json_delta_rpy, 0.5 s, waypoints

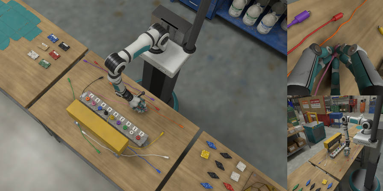R 319 121 21, -23 66 -72, 97 10 -21, 17, tips 0 -17 147, 16 -5 147, 11 14 147, -8 13 146, -15 -6 146. Base. Camera 1022 525 1965, -37 -22 -90, -61 79 6

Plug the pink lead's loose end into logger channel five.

{"arm": {"position": {"x": -0.4, "y": -0.6, "z": -3.5}, "rotation": {"roll": 0.0, "pitch": 0.1, "yaw": -0.1}, "grip": 0.00, "thumb": {"thumb_x": 0.0, "thumb_y": 7.0, "thumb_z": -3.5}, "index": {"index_x": -10.8, "index_y": 3.5, "index_z": -5.7}, "middle": {"middle_x": -6.5, "middle_y": -8.7, "middle_z": -6.1}, "ring": {"ring_x": 4.9, "ring_y": -8.6, "ring_z": -4.9}, "little": {"little_x": 8.0, "little_y": 4.0, "little_z": -5.1}}, "base": {"forward": 0.1, "left": -0.1, "turn_left": 0.0}}
